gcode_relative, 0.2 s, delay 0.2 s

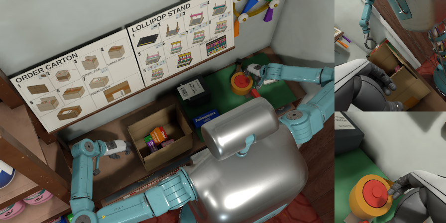R 420 -375 106, -4 -1 -100, 100 4 -4, 64, tips 15 8 124, 21 86 125, 4 86 125. L 335 337 212, 0 -7 -100, -3 100 -7, 24, tips 15 -27 124, 21 -66 125, 4 -66 125. Base. Camera -220 329 1648, 40 -16 -90, -46 -89 -5

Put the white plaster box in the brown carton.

T1 G91 G1 X1.8 Y-42.4 Z-17.3 A0.2 B-0.4 C-3.3 S64.7
